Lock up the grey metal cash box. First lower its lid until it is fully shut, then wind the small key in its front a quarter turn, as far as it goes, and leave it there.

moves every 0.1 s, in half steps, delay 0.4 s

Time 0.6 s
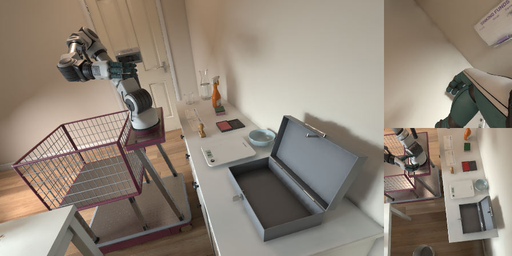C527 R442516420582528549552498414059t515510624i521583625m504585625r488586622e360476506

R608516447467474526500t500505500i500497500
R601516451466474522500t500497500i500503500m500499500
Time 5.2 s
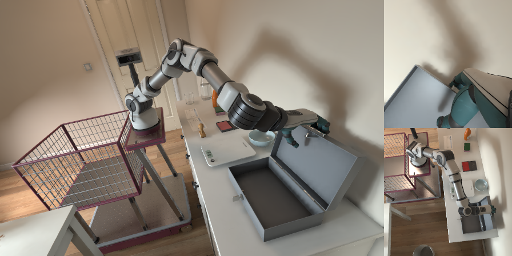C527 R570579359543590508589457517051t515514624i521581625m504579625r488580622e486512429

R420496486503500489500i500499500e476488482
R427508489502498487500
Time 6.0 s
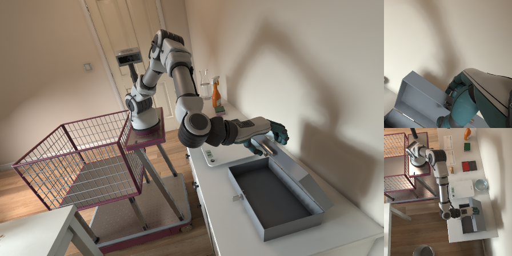C527 R539580354557581511580442515051t515513624i521579625m504579625r488580622e474505421

R465552495504498475500e491564448
R475542496502500480500t500503500e494556462
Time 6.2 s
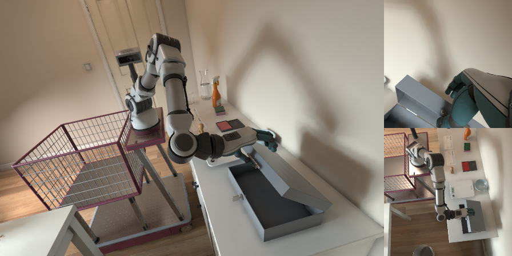C527 R534585353566574512573433514051t515513624i521579625m504579625r488580622e471509415

R486522499503500489500
hold
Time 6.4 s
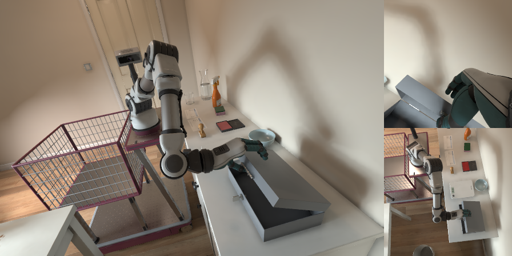C527 R529591352574566514565425512052t515513624i521580625m504579625r488580622e469515408

Rt499504500
hold
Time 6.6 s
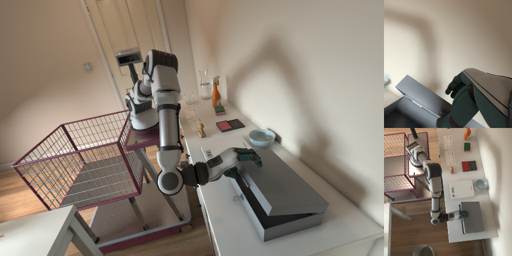C527 R527596351579560514559420512052t515513624i521580625m504579625r488580622e469520404

R494496501
R484500500501500497500
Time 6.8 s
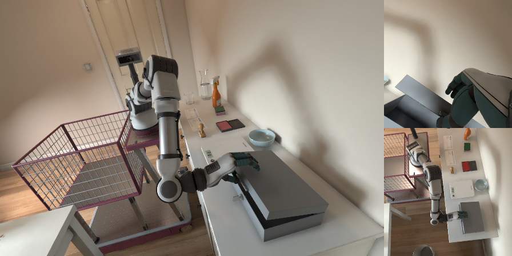C527 R526598351580558515557419511051t515513624i521580625m504579625r488580622e468522403

R474506499500500493500
R473512497500500493500t500503500
R478514499500500493500e480518477
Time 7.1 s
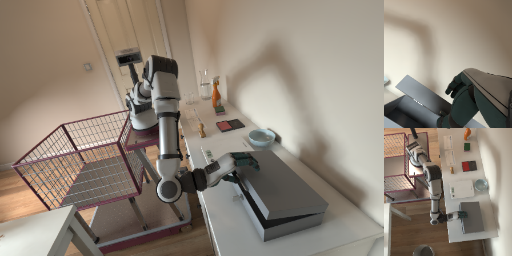C527 R526597351580559515558419511051t515514624i521580625m504579625r488580622e468522403

R487516501501500495500e478516478
R492514502t501503500e483514482
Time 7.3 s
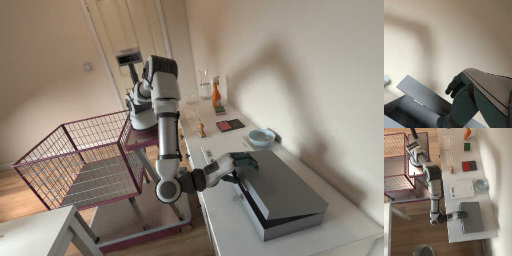C527 R524598351580557515556418511050t514514625i521580625m504579625r488580622e467523402

R497510502
R497506502
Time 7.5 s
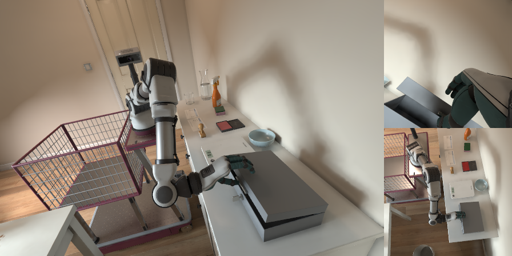C527 R522600351582555515554417510050t514514625i521580625m504579625r488580622e465525400

R498504501
R498502501
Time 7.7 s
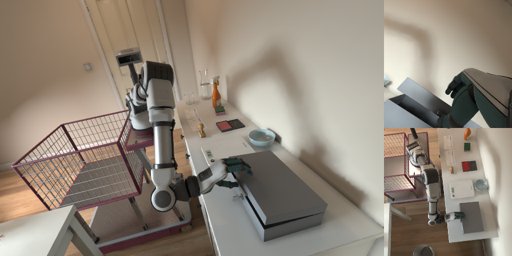C527 R521602351583553516553415510050t514514625i521580625m504579625r488580622e463526398

R498502501t501503499
hold
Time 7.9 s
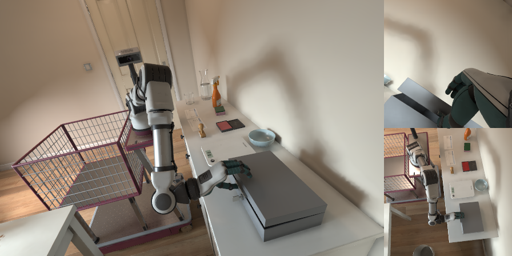C527 R521603350583553516553416510050t514514625i521580625m504579625r488580622e463527397

R497500502
R497500502
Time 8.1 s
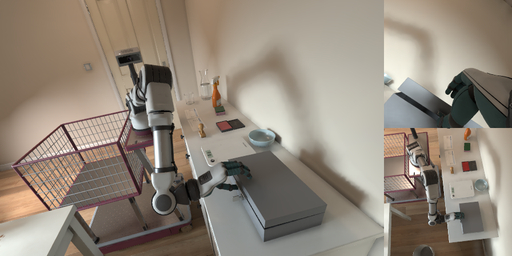C527 R521604350583554516553416510050t515514625i521580625m504579625r488580622e463527397

R498502501t501503500
R499500503
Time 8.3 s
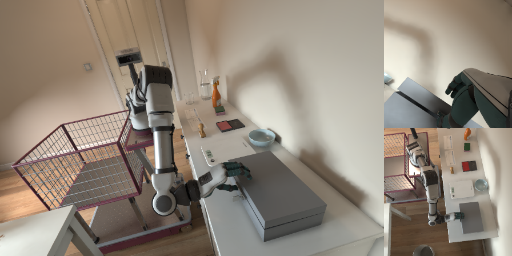C527 R521605350583554516553416510050t515514624i521580625m504579625r488580622e463528397

R498500501
R498500501
